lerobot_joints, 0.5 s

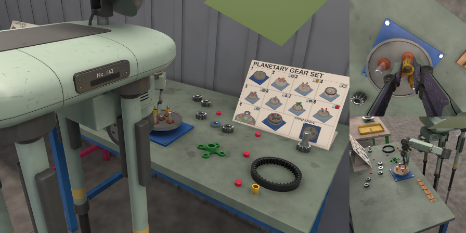R joints -99 105 62 137 59 97 107, 481 124 113, 0 0 -100, -50 87 0, 20. Torso joints 620. Base. Camera -328 -575 600, 72 54 -44, 60 -80 1
{"j1.pos": -99.3, "j2.pos": 105.0, "j3.pos": 62.1, "j4.pos": 136.8, "j5.pos": 59.5, "j6.pos": 97.0, "j7.pos": 106.8, "grip.pos": 16, "t1.pos": 620.3, "forward.pos": 0.0, "left.pos": 0.0, "turn_left.pos": 0.0}

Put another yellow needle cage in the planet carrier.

{"j1.pos": -99.3, "j2.pos": 104.1, "j3.pos": 63.9, "j4.pos": 137.9, "j5.pos": 61.3, "j6.pos": 96.1, "j7.pos": 106.5, "grip.pos": 9, "t1.pos": 620.3, "forward.pos": -0.1, "left.pos": 0.1, "turn_left.pos": 0.0}
